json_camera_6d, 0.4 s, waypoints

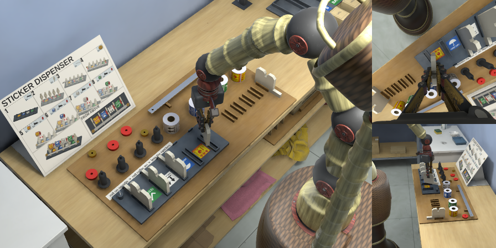R 62 -2 1715, -2 57 82, -97 20 -16, 11. Base. Camera 1492, -1 -62 -79
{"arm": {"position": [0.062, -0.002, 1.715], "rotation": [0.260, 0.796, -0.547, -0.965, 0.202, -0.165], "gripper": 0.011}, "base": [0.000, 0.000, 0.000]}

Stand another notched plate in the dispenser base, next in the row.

{"arm": {"position": [0.024, 0.038, 1.694], "rotation": [0.676, 0.618, -0.401, -0.735, 0.529, -0.424], "gripper": 0.000}, "base": [0.000, 0.000, 0.000]}
